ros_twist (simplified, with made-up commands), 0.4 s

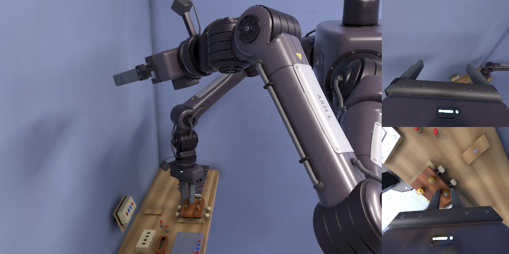R 492 -323 898, 0 0 -100, 80 -59 0, 25. L 473 194 1429, 80 -53 -29, -54 -84 5, 110. Base. Camera 260 1003 1592, 15 -94 -31, -99 -15 -3

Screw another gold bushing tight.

right_twist: {linear: {x: 0.001, y: 0.000, z: -0.001}, angular: {x: 0.00, y: 0.00, z: 0.36}}
right_gripper: {position: 0.008}
left_twist: {linear: {x: 0.000, y: 0.000, z: 0.000}, angular: {x: 0.00, y: 0.00, z: 0.00}}
left_gripper: {position: 0.110}
cmd_vel: {linear: {x: 0.000, y: 0.000}, angular: {z: 0.000}}
